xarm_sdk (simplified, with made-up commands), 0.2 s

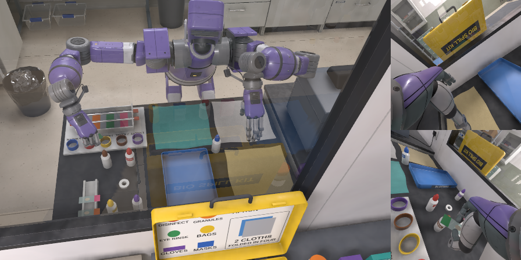R 449 -464 129, 2 1 -100, 84 55 2, 10, tips 18 29 107, 18 64 108, 6 44 67, -10 41 60. L 546 89 262, 0 0 -100, -100 0 0, 96, tips 15 12 123, 21 -106 124, 4 -106 125, -13 -107 122. Base. Camera 1295 -255 1169, -63 14 -76, 16 99 5
right.set_servo_cartesian([449.4, -463.9, 129.5, 178.9, 0.3, 123.0])
right.set_gripper_position(89)
right.move_thumb(17.6, 28.6, 106.8)
right.move_index(18.1, 63.5, 108.3)
right.move_middle(6.4, 43.9, 67.0)
right.move_ring(-9.9, 41.4, 59.9)
left.set_servo_cartesian([546.1, 88.5, 262.1, 180.0, 0.0, -90.0])
left.set_gripper_position(850)
left.move_thumb(15.1, 12.0, 123.1)
left.move_index(21.1, -105.7, 124.2)
left.move_middle(4.0, -106.2, 125.3)
left.move_ring(-12.5, -106.9, 121.5)
base.move(0.0, 0.0, 0.0)

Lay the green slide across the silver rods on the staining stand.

right.set_servo_cartesian([427.9, -458.5, 130.5, 178.9, 0.3, 130.0])
right.set_gripper_position(55)
right.move_thumb(18.1, 30.5, 106.0)
right.move_index(18.7, 59.4, 106.6)
right.move_middle(6.4, 43.9, 66.9)
right.move_ring(-9.8, 41.4, 59.8)
left.set_servo_cartesian([546.1, 88.4, 262.2, 180.0, 0.0, -90.0])
